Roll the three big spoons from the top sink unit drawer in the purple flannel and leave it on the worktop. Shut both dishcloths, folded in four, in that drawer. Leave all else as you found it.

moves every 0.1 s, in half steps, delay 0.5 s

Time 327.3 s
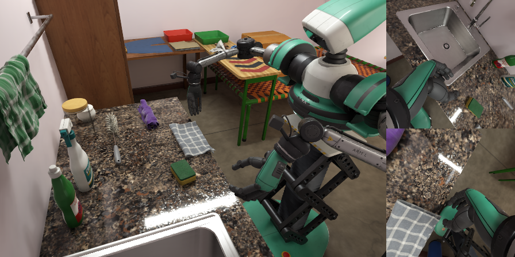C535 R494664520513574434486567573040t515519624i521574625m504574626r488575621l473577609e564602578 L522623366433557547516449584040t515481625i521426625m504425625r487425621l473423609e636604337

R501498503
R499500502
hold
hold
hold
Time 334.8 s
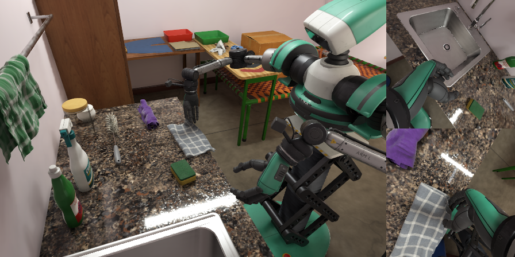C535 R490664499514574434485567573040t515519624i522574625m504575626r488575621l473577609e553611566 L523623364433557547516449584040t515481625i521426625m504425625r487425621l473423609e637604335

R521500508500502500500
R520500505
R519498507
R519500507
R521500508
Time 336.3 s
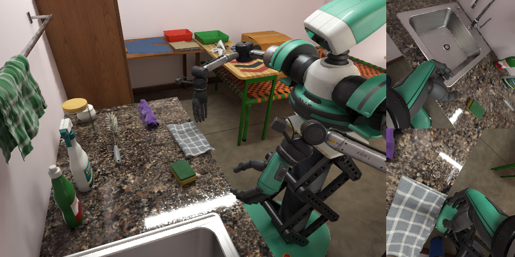C535 R501664504513574434486567573040t515519624i522574625m504575626r488575621l473577609e562605574 L523623364433557547516449584040t515481625i521426625m504425625r487425621l473423609e637604335

R491466518527494505500
R485460517532492507500i500502500
R480468508534492508500
R473480491533492510500e454518461
R466492474533494510500e444522447
R462498465533496510500
R463500463533496510500
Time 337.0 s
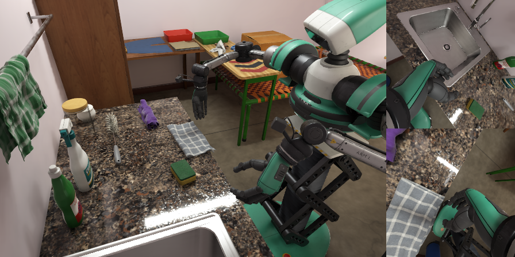C535 R501661506513579440483562577041t515518624i521575625m504575626r488576621l473578609e561605573 L523623364433557547516449584040t515481625i521426625m504425625r487425621l473423609e637604335

R463502466533494510500e451510437
R464506469533494510500e455492439
R465512471532494512500e458480441
R468516475529494513500e464478446
R479512487521496508500e480490468
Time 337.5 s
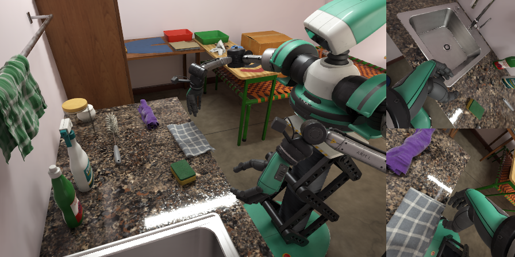C535 R493656505509595469474532591044t515517624i521576625m504577626r488577621l473578609e548610562 L523623364433557547516449584040t515481625i521426625m504425625r487425621l473423609e637604335

R493504496e493496487
hold
hold
R502500501498486499500t500498500i500502500m500502500r500502500l500503500
R499502502500472500500t500497500i500503500m500503500r500503500
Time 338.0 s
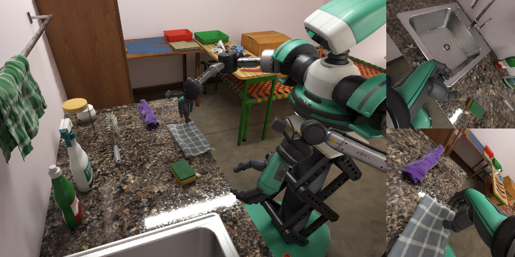C535 R484658498502600495468505595044t515517624i521576625m504577626r488577621l473578609e536609546 L523623364433557547516449584040t515481625i521426625m504425625r487425621l473423609e637604335

R499502502500466500500
R499502502499464502500
R501502503500464500500
R501502503500466500500
R499502502498466499500
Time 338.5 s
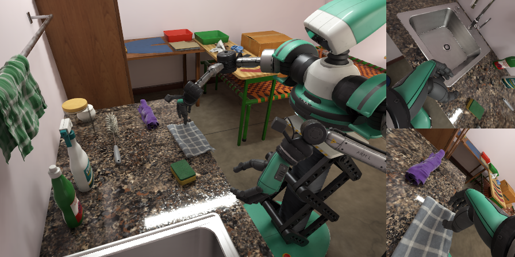C535 R482660497500600501464499593044t515517624i521576625m504577626r488577621l473579609e536608545 L523623364433557547516449584040t515481625i521426625m504425625r487425621l473423609e637604335

R498502504498466499500
R498502504500464500500
R499502502499464502500
R499502502499466502500
R499502502500466500500
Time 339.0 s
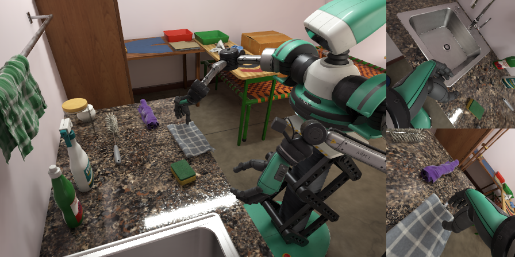C535 R482660498499600501436498577049t515515624i521579625m504580626r488580621l473581609e540607552 L523623364433557547516449584040t515481625i521426625m504425625r487425621l473423609e637604335

R499502502500466500500
R498502504498466499500
R499500502498466499500
R499500502500466500500
R499502502499466502500
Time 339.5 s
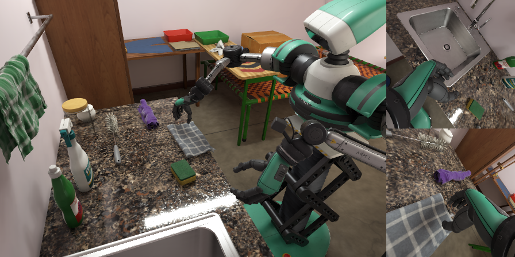C535 R481661499499600501415499553049t515515624i521579625m504580626r488580621l473581609e545606559 L523623364433557547516449584040t515481625i521426625m504425625r487425621l473423609e637604335

R499502502499466502500
R499502502498466499500
R498502504498464499500
R498502504499464502500
R498500504499466502500
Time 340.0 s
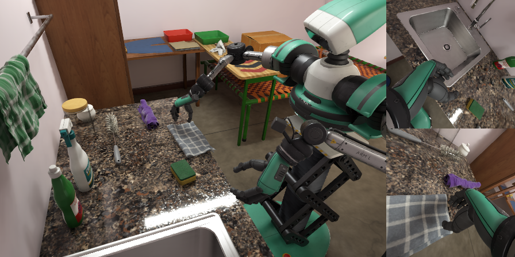C535 R481661499499600500403499524049t515515624i521579625m504580626r488580621l473581609e551604565 L523623364433557547516449584040t515481625i521426625m504425625r487425621l473423609e637604335

R499500502500466500500
R499500502500468500500
R499500502500480500500
R499500502
hold
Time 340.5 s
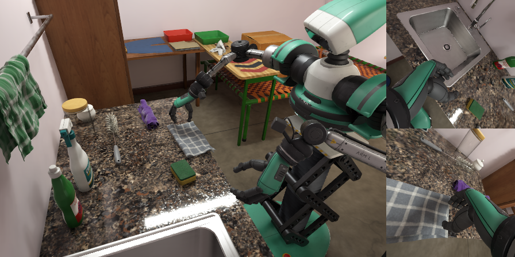C535 R480662500499600500400499492049t515515624i521579625m504580626r488580621l473581609e556603570 L523623364433557547516449584040t515481625i521426625m504425625r487425621l473423609e637604335

hold
R500510500
R499520497
R499526497e492502494
R500524500e496498498
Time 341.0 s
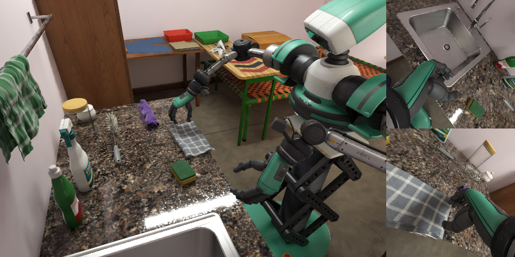C535 R480662500499600499405499470049t515515624i521579625m504580626r488580621l473581609e559602572 L523623364433557547516449584040t515481625i521426625m504425625r487425621l473423609e637604335

R499514502
hold
hold
hold
hold
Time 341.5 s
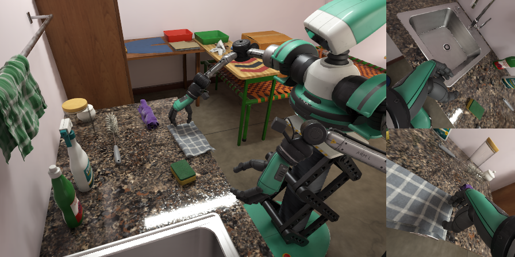C535 R480667500499600499404499470049t515515624i521579625m504580626r488580621l473581609e558603572 L523623364433557547516449584040t515481625i521426625m504425625r487425621l473423609e637604335

R500504500
hold
R502504501
R502504501
R500506500
R500506500
R500506500
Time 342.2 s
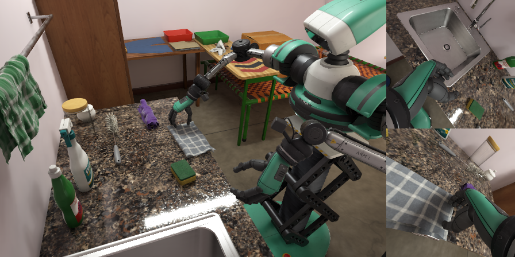C535 R480668500499600499404499471049t515515624i521579625m504580626r488580621l473581609e558603571 L523623364433557547516449584040t515481625i521426625m504425625r487425621l473423609e637604335

Rt501500500
Rm501500500
hold
hold
hold
hold
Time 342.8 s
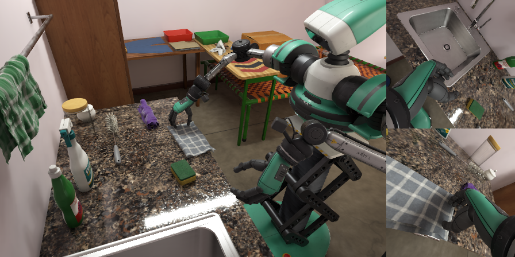C535 R480669500499600499404499471050t515514624i521579625m504579625r488580621l473581609e557603571 L523623364433557547516449584040t515481625i521426625m504425625r487425621l473423609e637604335

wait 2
Rt501505500i500495500m500495500r500495500l500496500
Rt500505500
Ri500495500r500495500l500496500
Rt500505500i500495500m500495500r500495500l500496500
Ri500495500m500495500r500495500l500496500
Rt500504500i500495500r500495500l500496500
Rt500505500i500495500m500495500r500495500l500496500
Ri500495500m500495500r500495500l500495500
R500504500t501505500i500495500r500495500
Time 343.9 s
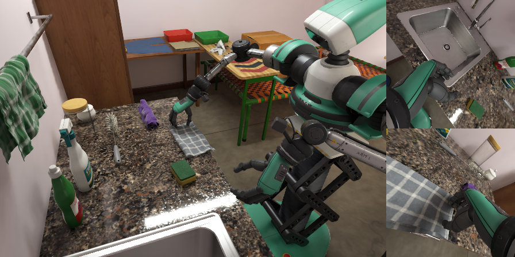C535 R480669500499600499404499471042t515517624i521574625m504575625r488575621l473577609e557603571 L523623364433557547516449584040t515481625i521426625m504425625r487425621l473423609e637604335

Rt501505500i500495500m500495500r500495500l500495500
Rt501506500i500494500m499495500r500495500l500495500
Ri500494500r500495500l500495500
Rt500506500i500494500m500495500r500495500l500495500
R500506500t500506500i500494500m500495500r500495500l500495500
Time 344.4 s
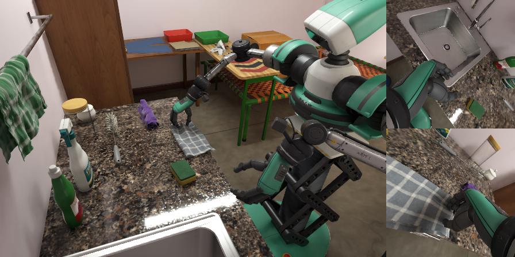C535 R480669500499600499404499471032t514520624i521567626m504568625r488567621l473571609e557603571 L523623364433557547516449584040t515481625i521426625m504425625r487425621l473423609e637604335

Rt500506500i500494500m500495500r500495500l500495500
Rt500506500i500493500m500495500r500495500l500494500
Rt500506500i500493499m500495500r500495500l500494500
Rt500506500i500493498m500495500r500495500l500494500
R501506503t500507500i500494498m500495500r500495500l500494500
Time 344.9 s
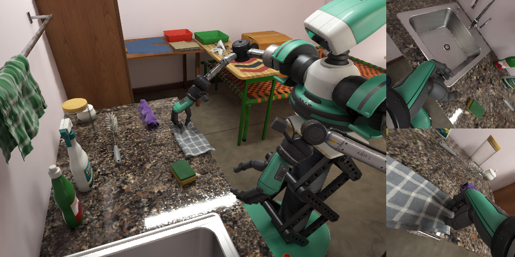C535 R480669500499600499404499471018t515526625i521558626m504560625r488559621l472563609e557603571 L523623364433557547516449584040t515481625i521426625m504425625r487425621l473423609e637604335

Rt500505499m500495500r500495500l500494500
R499506502t500502499m500494500r500496500
R499506502t501512496i499495498m500497498
Rt503528490i498488495m501494496
Rt505541481i497482491m501492494
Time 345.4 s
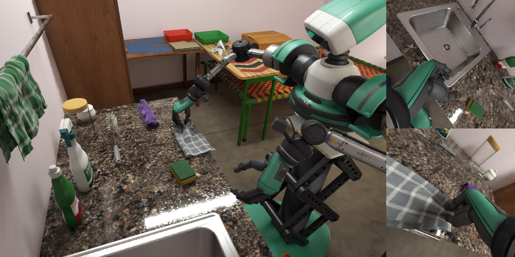C535 R480669499499600499404499471004t515532625i522550625m504553625r488552622l472554609e557603571 L523623364433557547516449584040t515481625i521426625m504425625r487425621l473423609e637604335

Rt506543478i497479489m501490494
R500504500i496479489
Ri497478489
Rm503489494
Ri497477489
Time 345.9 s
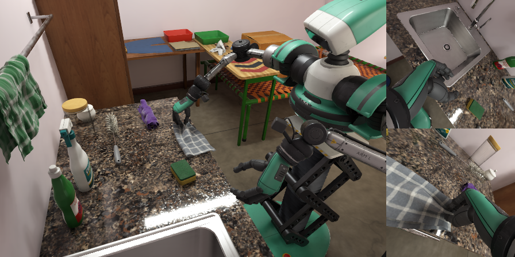C535 R480669500499600499404499471001t515534625i522550625m504551625r488547622l472549609e557603571 L523623364433557547516449584040t515481625i521426625m504425625r487425621l473423609e637604335

Rm502488494
hold
Rt505542478
hold
R501502503t506543478
R502494501
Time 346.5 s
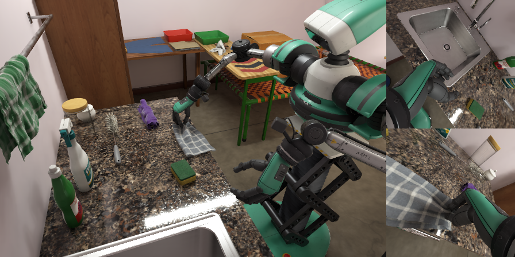C535 R480669500499600499404499471001t515535625i521551626m505551625r488547622l472549609e557603571 L523623364433557547516449584040t515481625i521426625m504425625r487425621l473423609e637604335

R500488500
R499482497
R501480494
R504478493
R504482493
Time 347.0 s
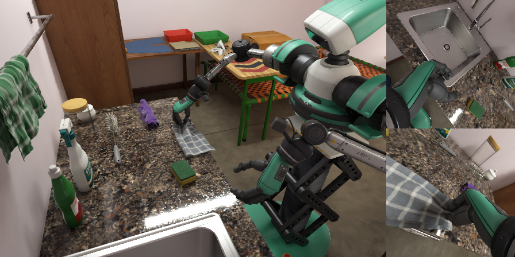C535 R480669499499600499404499471000t514535625i521550625m501551625r488547622l472549609e557603571 L523623364433557547516449584040t515481625i521426625m504425625r487425621l473423609e637604335

hold
hold
hold
hold
R504488493506500501500
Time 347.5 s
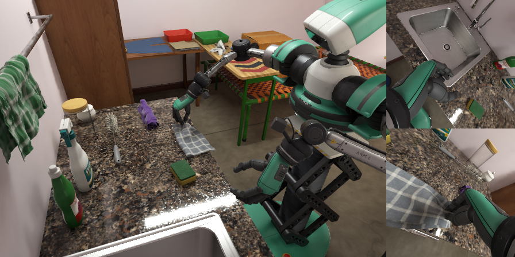C535 R480664499499600499404499471000t514535625i521550626m501551625r488547622l472549609e558602571 L523623364433557547516449584040t515481625i521426625m504425625r487425621l473423609e637604335

R505478485510500503500
R505472480513500505500
R505472480513500505500
R506472479513500505500
R508476479513500505500
R509478478516500504500
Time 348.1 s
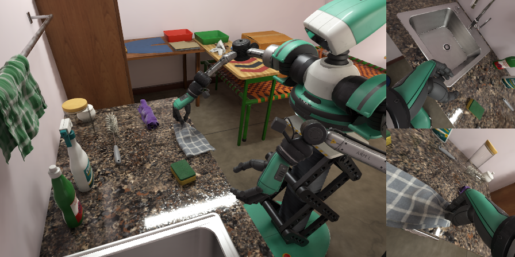C535 R480663498499600500404499471000t514535625i521550626m501551625r488547622l472549609e557602571 L523623364433557547516449584040t515481625i521426625m504425625r487425621l473423609e637604335

R511482474516500504500
R510482471515500505500
R510482471515500505500
R510484471515498505500
R512488472515498505500
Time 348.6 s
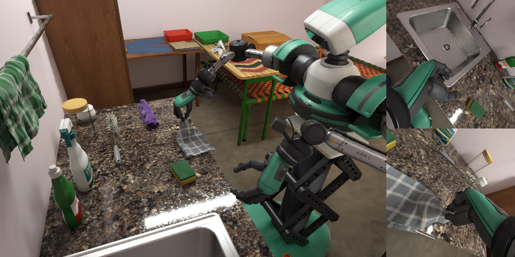C535 R482656493495599513404499471000t514535625i521550626m501551625r488547622l472549609e552602567 L523623364433557547516449584040t515481625i521426625m504425625r487425621l473423609e637604335

R512490472515500505500e472492466
R513494469513500505500
R512494468513500505500
R512496468513500505500
R512496468515500505500
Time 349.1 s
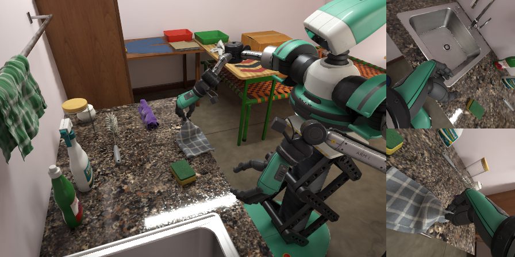C535 R484651486490596526405499470000t514535625i521550626m501551625r488547622l472549609e545602560 L523623364433557547516449584040t515481625i521426625m504425625r487425621l473423609e637604335

R512498472513500505500
R507498481507500504500
R503498495504500502500
hold
hold
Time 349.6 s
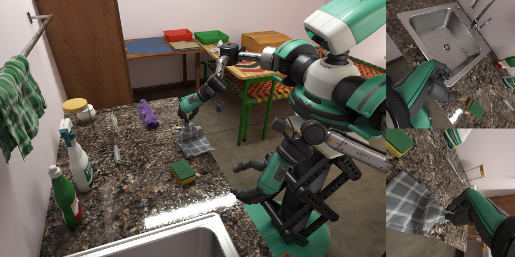C535 R487649479486591538405498470000t514535625i521550626m501551625r488547622l472549609e538601551 L523623364433557547516449584040t515481625i521426625m504425625r487425621l473423609e637604335

hold
hold
R506504487507500504500
R512508477514502507500
R514510471518502509500
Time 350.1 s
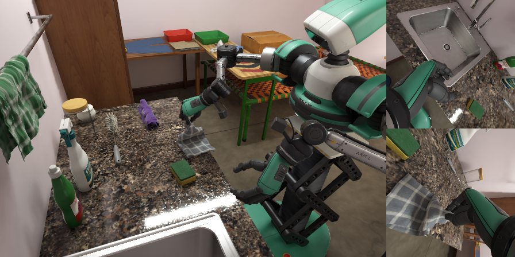C535 R489649475484588544405498470000t514535625i521550626m501551625r488547622l472549609e535601545 L523623364433557547516449584040t515481625i521426625m504425625r487425621l473423609e637604335

R514510471518502509500
R514512471518502509500
R513512473518502509500
R513514475518502509500
R514514476519502507500
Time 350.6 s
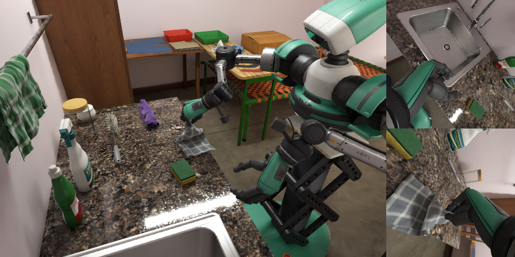C535 R490650472482585550405497470000t514535625i521550626m501551625r488547622l472549609e533602541 L523623364433557547516449584040t515481625i521426625m504425625r487425621l473423609e637604335

R514518476519500507500
R512518477517500506500e494504450
R513520478517500506500e496502451
R513520478517500506500e497496447
R513520479515500505500e498484445
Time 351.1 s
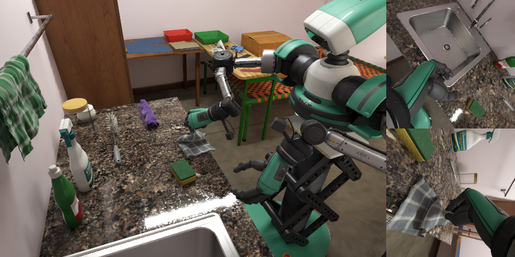C535 R494653466477574564404494471000t514535625i521550626m501551625r488547622l472549609e529604528 L523623364433557547516449584040t515481625i521426625m504425625r487425621l473423609e637604335

R510520480515500505500e499476444
R509520482513500505500e502484447
R509522482509500504500e505494455
R511524483507500504500e505498458
R510522485507500504500e506500461
